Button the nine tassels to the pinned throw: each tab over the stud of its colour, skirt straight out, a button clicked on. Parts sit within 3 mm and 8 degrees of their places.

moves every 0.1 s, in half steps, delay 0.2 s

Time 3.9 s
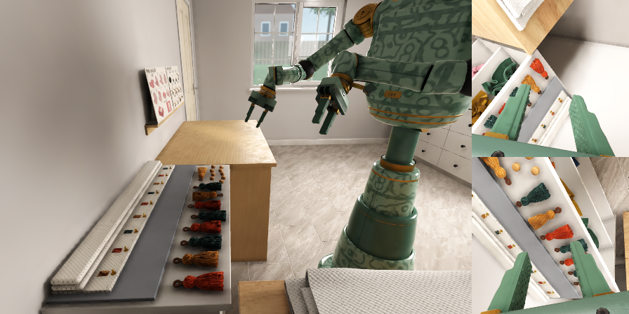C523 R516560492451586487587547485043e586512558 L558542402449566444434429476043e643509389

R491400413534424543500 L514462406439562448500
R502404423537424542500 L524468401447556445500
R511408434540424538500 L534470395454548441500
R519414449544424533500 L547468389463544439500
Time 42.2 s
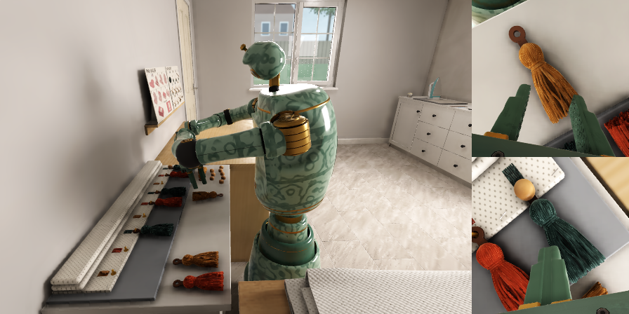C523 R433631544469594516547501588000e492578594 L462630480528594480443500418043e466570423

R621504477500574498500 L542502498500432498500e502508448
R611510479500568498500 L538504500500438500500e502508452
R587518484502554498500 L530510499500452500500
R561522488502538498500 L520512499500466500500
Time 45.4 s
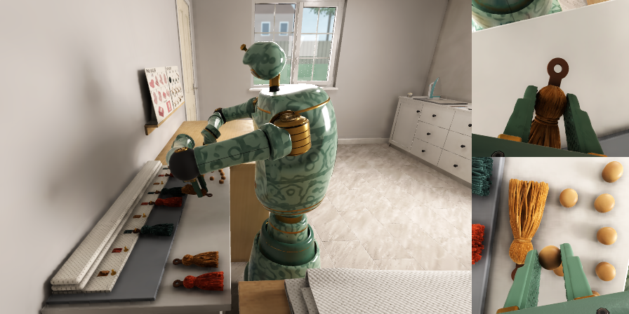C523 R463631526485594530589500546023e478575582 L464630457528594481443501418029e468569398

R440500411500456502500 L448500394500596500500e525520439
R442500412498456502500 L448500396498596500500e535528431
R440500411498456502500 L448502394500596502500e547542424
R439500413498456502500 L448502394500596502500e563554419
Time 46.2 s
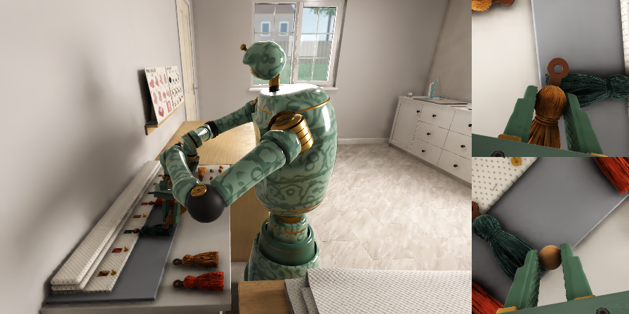C523 R438630491471594517547499588023e469586555 L443630415488594469407500536029e484582372

R447500426498462502500 L454500406500584504500
R447502426498462502500 L454500406500586504500
R447500424498462502500 L454502408500586502500
R451500432498464502500 L457504416502576502500
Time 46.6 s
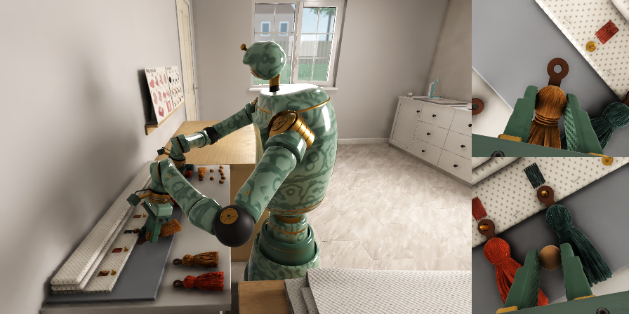C523 R426631473467594507517499598023e468590537 L432630392471594484452500588029e504589357

R462502448498472502500 L467506435502558504500
R477504469498484502500 L480508459500538504500
R490502488 L491504482500516502500
R498500500500498502500
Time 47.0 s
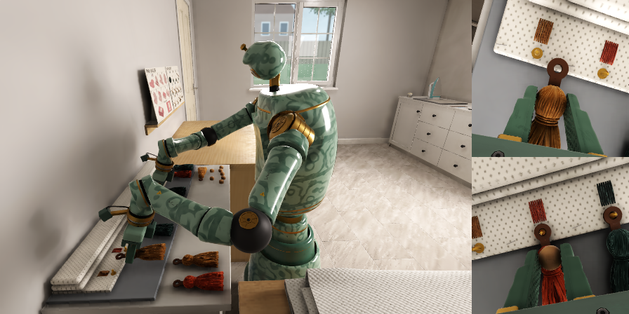C523 R418631461466594499497500600023e468588526 L424632378466594498495500600029e510586352

hold
hold
R500500500
R498500500
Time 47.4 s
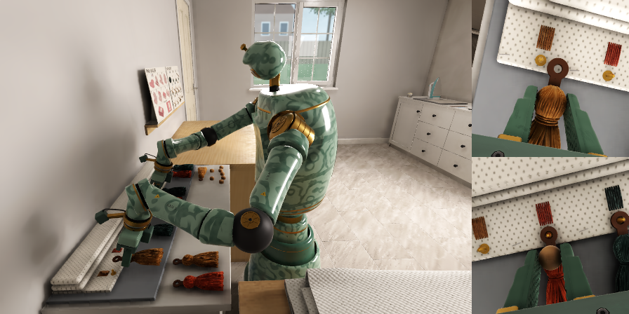C523 R417631461466594499496500600023e468588526 L424632377466594499496500600029e510586351

R488502500 L498502492
R476506499 L495506480500498500500
R474508499 L493512478
R478510501 L495516482
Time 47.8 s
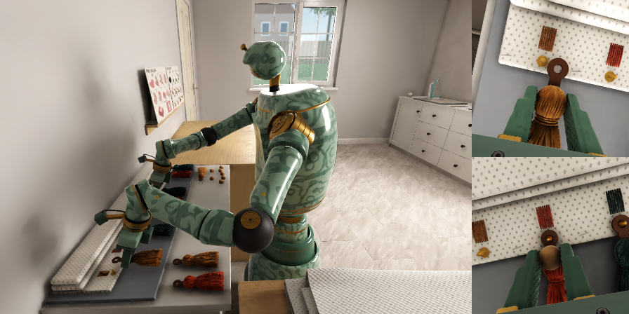C523 R415632461466594499496500600023e468587525 L423633375466594499496500600029e510586351

R488512502 L496516490
R496514500 L500518496
R502514500 L500520500
R502512500 L500520500
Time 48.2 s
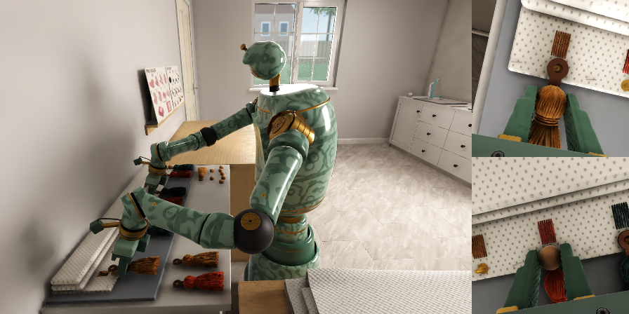C523 R411635461466594499497500600023e468587523 L422636373466594499495500600029e511587352

R502508500 L500514500
R500508500500500500510 L500510500500498500514
R500504500500500500508
R502498500500498500500 L502500500
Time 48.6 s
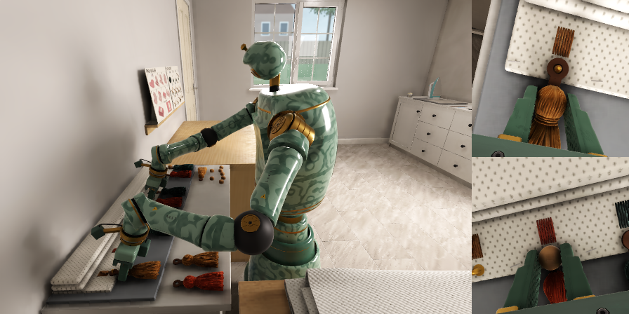C523 R412637461466594499497500600023e468588523 L422640373466594498495500600029e511589353

R502488500 L502486500
R500478502500500500500 L502474500
R500478502500502500500 L502458500
R500482500500502500469 L508450500
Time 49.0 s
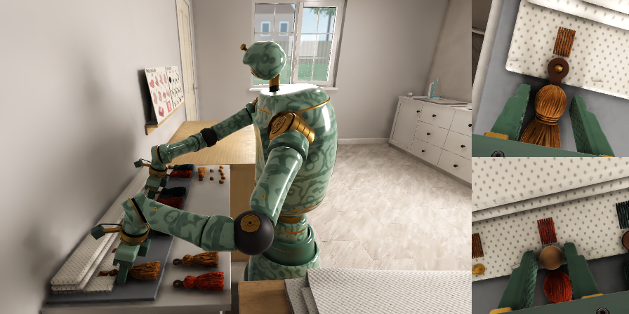C523 R411635461466594499496500600031e468587523 L422638373466594498495500600043e511588352

R498488500 L524462499
R496494500 L540482496500502500500
L554494492
R498502500 L564498491
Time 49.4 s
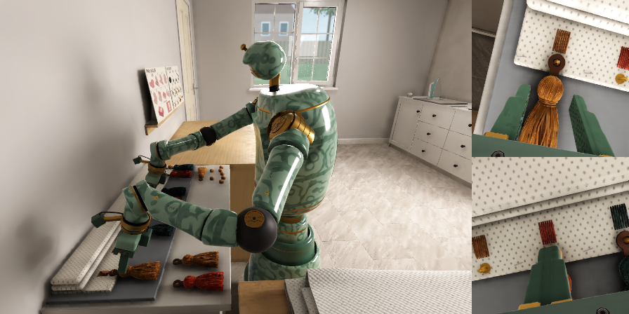C523 R411633461466594499497500600000e467586523 L427630372466594498495500600043e514583348

R498510500 L570500491
R498516500 L570500493
R498520500 L570500493
R496528502 L568500491
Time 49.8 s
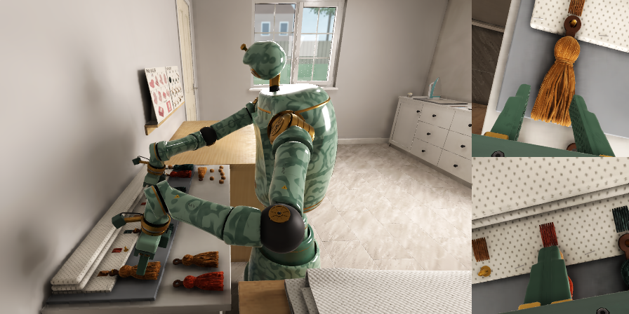C523 R410633461465594499497500600000e468586522 L442630370465594498495500600043e526575341

R496530502 L569500489500502498500
R494534502 L567502489
R496504500500500500510 L496502500500500500500
R496504500500500500505
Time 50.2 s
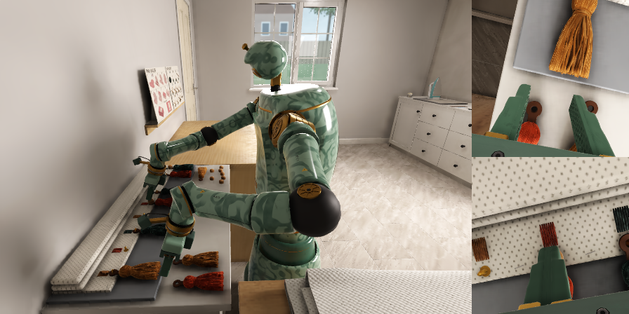C523 R410634461465594499496500600000e468586522 L457630369465594498496501600043e537560337

hold
hold
R502504500
hold
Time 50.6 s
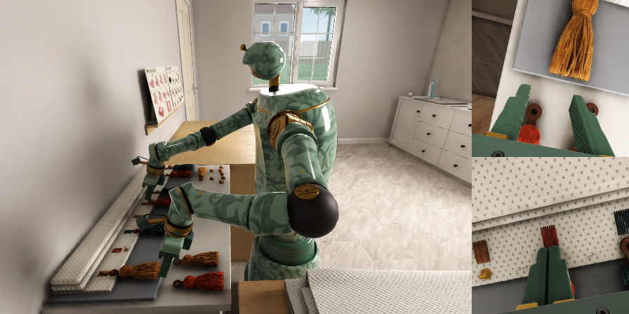C523 R410633460465594499496499600000e467586522 L453630369465594498496501600043e535564338

R500502500
R500500502 L500500500
R504498502500500498500 L518502497
R508494504498500498500 L548504494502500498500
R517488513498506498500 L568506491
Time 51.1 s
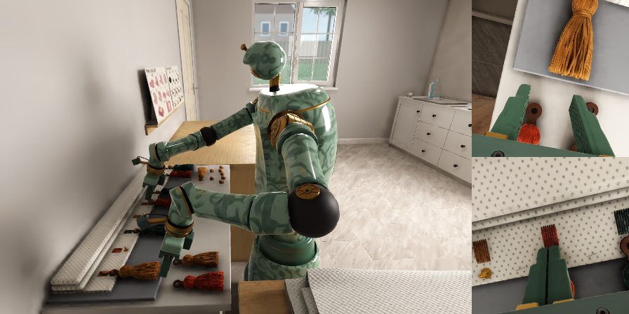C523 R410634460465594499496500600000e468586522 L453630369465594498496501600043e535564338

R527484527500512500534 L570510491
R542488546500520500500 L552510494
R559494566500530498500
R575498581500538498500 L506500500
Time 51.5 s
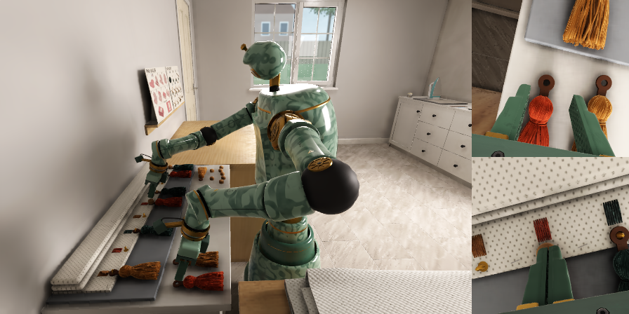C523 R414631465466594501502500600021e468588529 L467632367466594499496500600043e542547337

R581500587502542498500
R584500592502544498500
R582500589502542498500
R584502592502544498500
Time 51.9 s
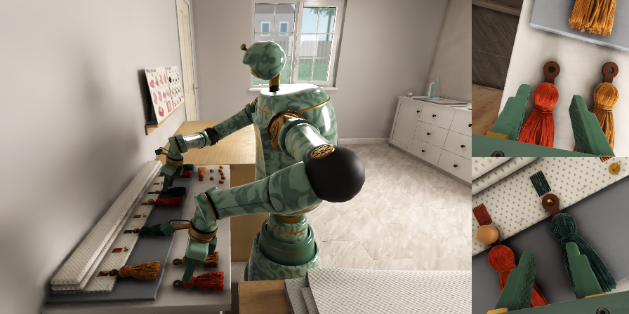C523 R428631479467594508526501596034e470592542 L468633367466594499496500600043e542546337

R584500592502544498500
R584500594502544498500
R584500594502544498500
R582504591502542496500
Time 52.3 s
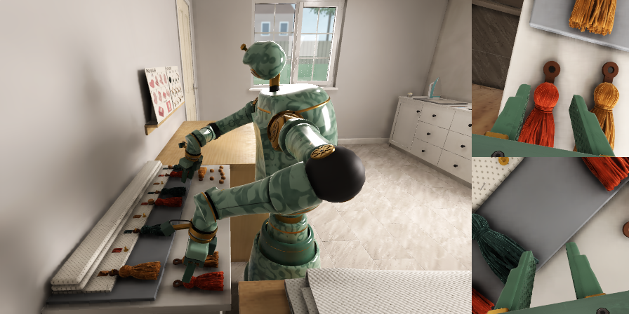C523 R445631499471594518555501584034e472588560 L468633367466594499496500600043e542546337

R577508583502540496500
R565514571502534498500
R548522552502526498500e530504539
R531520531500516498500
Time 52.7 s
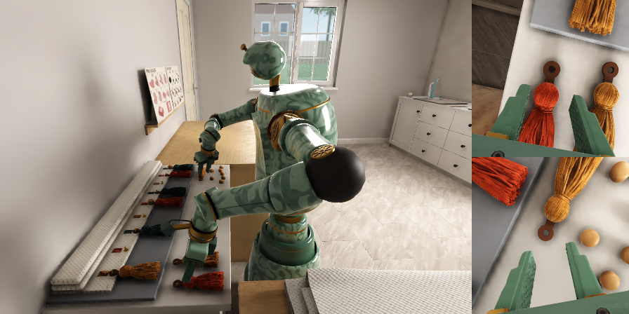C523 R464632519479594527579501561034e477580578 L468633367466594499496500600043e542546337

hold
hold
R500502500 L500502500500502500500
R500514502 L500516498
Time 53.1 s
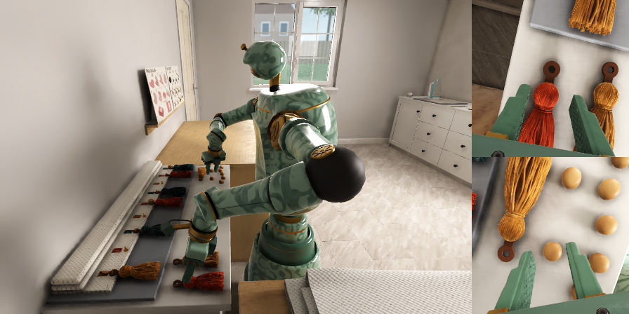C523 R469635525482594528585500553034e481581582 L468632367466594499496500600043e542546337

R500528502502500500500 L500532498
R500532500 L500538498
R500530500 L500534498498500500500
R500524500 L500526500
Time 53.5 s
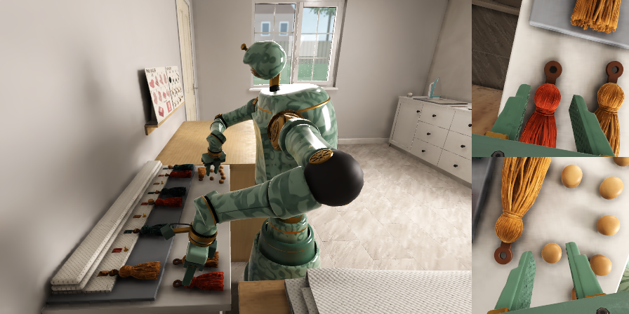C523 R469639525482594529585500553034e482585581 L468637367466594499497500600043e541550337

R500516500 L500520500
R500508500 L502512500
R502504500500500500466 L502504500500500500460
R502502500500498500500 L502500500500500500460
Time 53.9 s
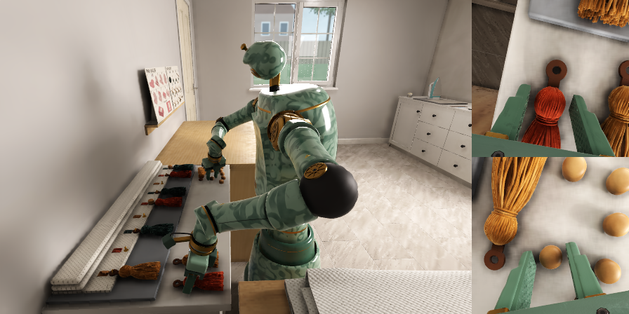C523 R469644525482594529585499553034e484588581 L468643366466594499497501600043e541554336

L500500500500498500462
hold
R500496500 L500496502
R500482500500502500500 L500482502500502500500
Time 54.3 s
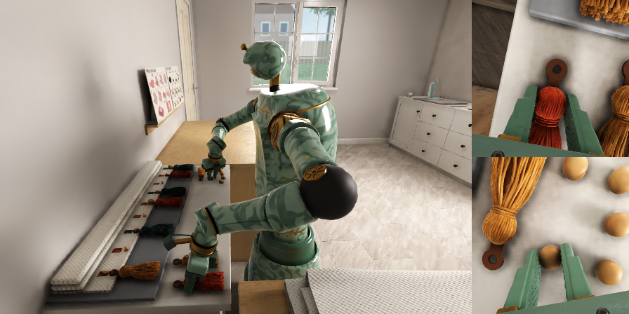C523 R469644525482594529584499554023e484588581 L468643366466594498497501600029e541554336

R500468500 L498466500
R496454498500498500500 L496454502
R486448491500492500500 L490448506
R467454473500480500500 L473456515
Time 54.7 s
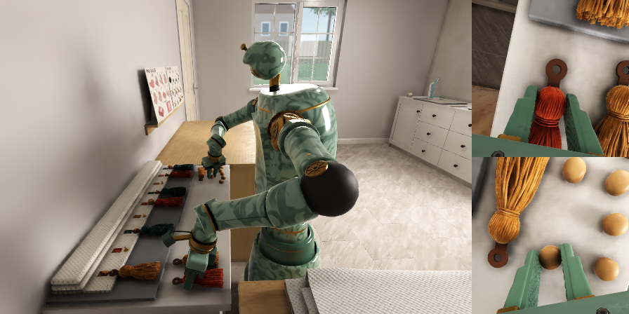C523 R469639525482594529585500553023e481583581 L467638366466594498497501600029e541550337

R446466456500468500500e475500467 L457472524
R424484439500458500500 L439490532
R409496428500450500500 L426498539
R403500424498446500500 L420500543500500502500e437606527
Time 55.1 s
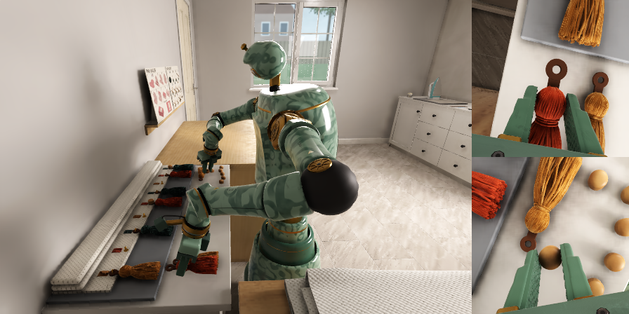C523 R462631520478594527576499564023e477580577 L462631369466594498497501600029e540554337

R405500424498444502500 L422498543
R405500424498444504500 L424498545
R405502422498444502500 L422500545
R409502426498446502500 L426500541
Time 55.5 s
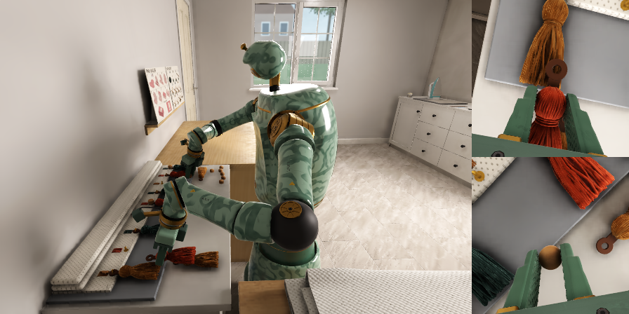C523 R440630501470594515542498591023e474591561 L444630379466594499497500600029e523580344

R415500432498450504500 L432502537
R434500449498462504500 L449506528
R453502464498472502500 L465508521
R477502481 L484506509
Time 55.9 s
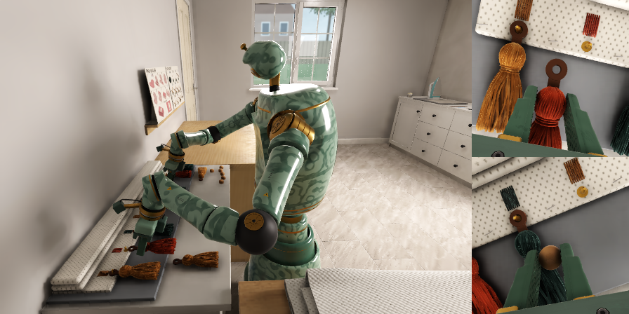C523 R423631488467594504509499600023e472592550 L430631387466594499497500600029e511587352

L496502504
R500500500500498502500
hold
hold
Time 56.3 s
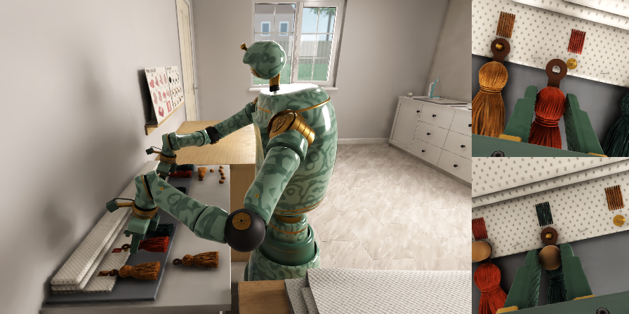C523 R416631483466594499497500600023e470592546 L425632390466594499497500600029e506589356

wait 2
R502498500 L502498500
R504498500
L502498500
hold
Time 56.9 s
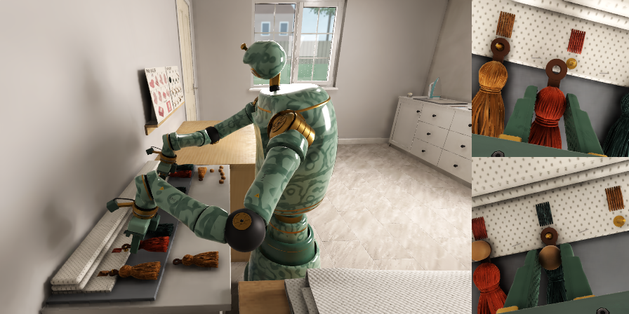C523 R417631483466594499496500600023e470592546 L425632390466594499497500600029e507589356

hold
R486502499
R474506499
R474510499
R480512501
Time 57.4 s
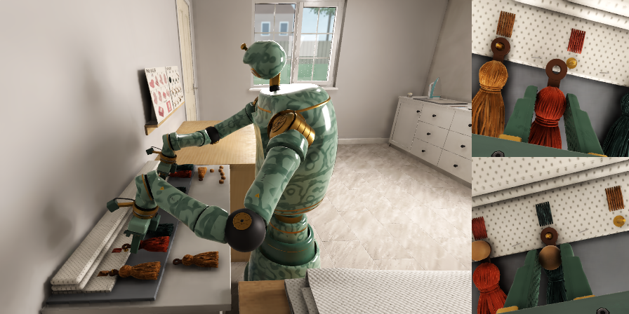C523 R416632483466594499496499600023e470592545 L425632390466594499497500600029e507589356

R490514502 L502498500
R498514500 L500498502
R500514500 L494502512
R500512500 L485508521500502500500
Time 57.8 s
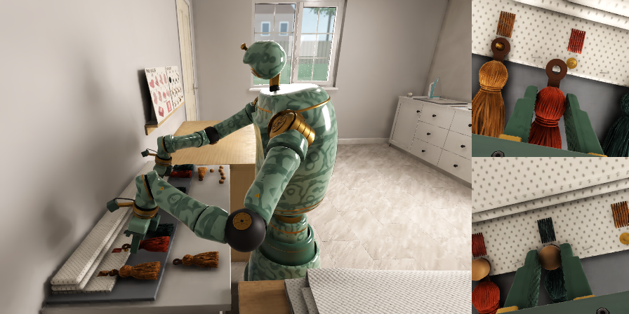C523 R411635483466594499496499600023e470592543 L425632390466594499497500600029e507589356

R502508500 L485512525
R502504502500502500510 L489514520500502500500
R502502502500500500508 L496516512
R500498500 L498518504
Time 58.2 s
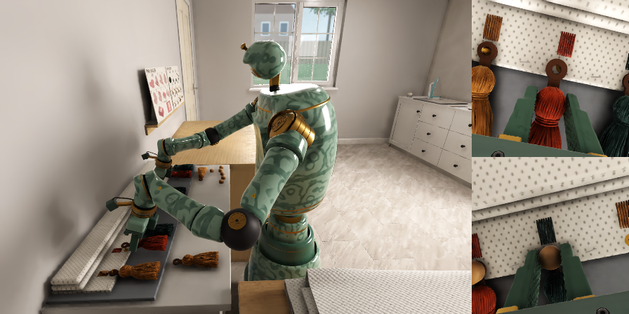C523 R411637483466594499496500600023e470592543 L422634393466594499498500600029e504591358

R500488500 L500522500
R500478500 L500520500
R500476500 L500514500
R500480500498502500469 L500508500500500500514
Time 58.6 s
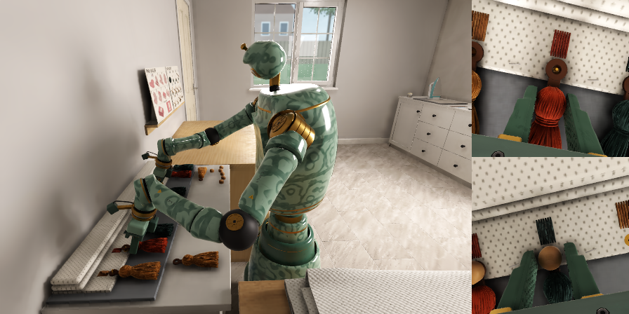C523 R411636483466594499496500600031e470592543 L421638395466594499498500600029e503593360

R498488500
R496496500500500500500 L502500500
L502490500
R498502498 L502476502
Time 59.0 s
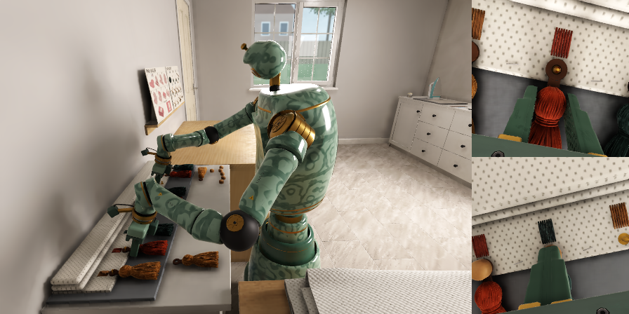C523 R411633483466594499497500600000e470591543 L421640395466594499498500600029e504594361

R498508500 L504456506500502502500
R498516502 L507448514500506502500
R500518502 L516462541500512500500
R498522502 L527486569500520500491
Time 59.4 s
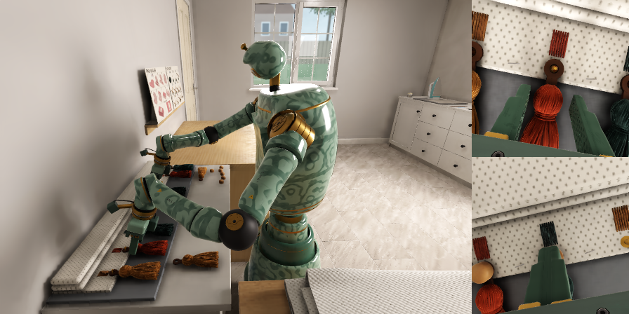C523 R410633483466594499496500600000e469591542 L422635395466594499499500600043e503592360

R498524502 L536498596502530502500
R496526502 L545502612502536502500e491528524
L549500620502538502500e485530533
R498520502 L547502620502538502500
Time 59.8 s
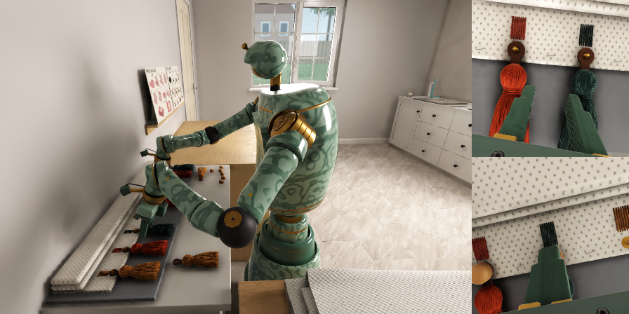C523 R410634483466594498496500600000e470591542 L428630409465593505514500599034e502592361

R500508502 L545502620502536502500
R502492506 L547500620502536502500
R503484522 L551498620502538502500
R502478542500500502540 L553496620502538502500e475526565
